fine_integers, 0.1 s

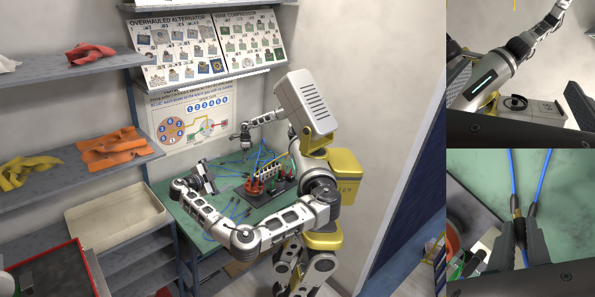R 283 -513 104, 0 29 -96, 8 -95 -29, 14. L 387 37 413, -69 -71 -13, 41 -53 74, 110. Base. Camera 342 911 1043, 4 -86 -52, -100 -5 -1
28303,-51313,10406,-28459,-1157,-155,1428,38749,3746,41254,18262,-381,-10914,11000,0,0,0

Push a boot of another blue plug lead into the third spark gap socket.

26089,-50662,11192,-28533,1038,2656,0,38767,3747,41232,18263,-378,-10912,11000,-12,9,1
